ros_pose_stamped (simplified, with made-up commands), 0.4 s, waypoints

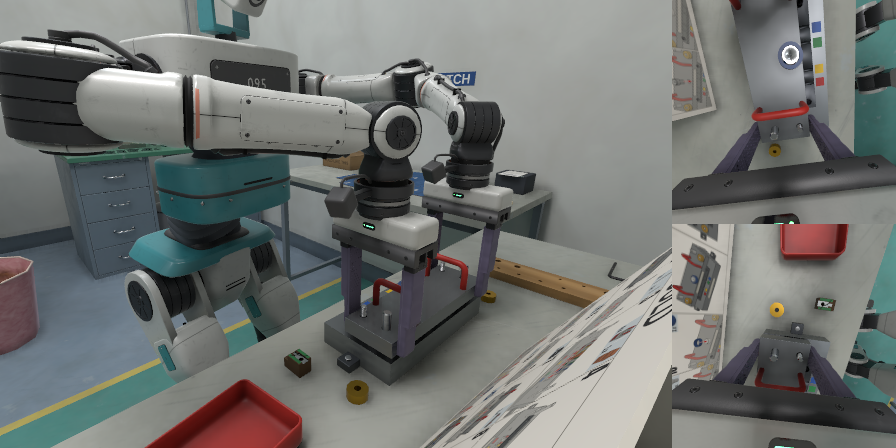R 513 -155 56, 1 1 -100, -98 20 -1, 81. L 555 49 57, 0 0 -100, -98 20 0, 81. Base. Camera 699 -528 344, -53 78 -32, 82 57 1
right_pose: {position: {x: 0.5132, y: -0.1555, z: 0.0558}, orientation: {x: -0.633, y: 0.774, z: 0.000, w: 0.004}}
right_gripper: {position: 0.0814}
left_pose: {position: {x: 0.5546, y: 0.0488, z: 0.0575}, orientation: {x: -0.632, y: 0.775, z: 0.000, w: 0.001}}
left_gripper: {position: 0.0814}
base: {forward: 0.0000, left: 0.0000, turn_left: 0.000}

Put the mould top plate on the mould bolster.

right_pose: {position: {x: 0.5116, y: -0.1566, z: 0.0538}, orientation: {x: -0.639, y: 0.769, z: -0.001, w: 0.000}}
right_gripper: {position: 0.0995}
left_pose: {position: {x: 0.5518, y: 0.0493, z: 0.0555}, orientation: {x: -0.639, y: 0.769, z: 0.000, w: 0.001}}
left_gripper: {position: 0.1006}
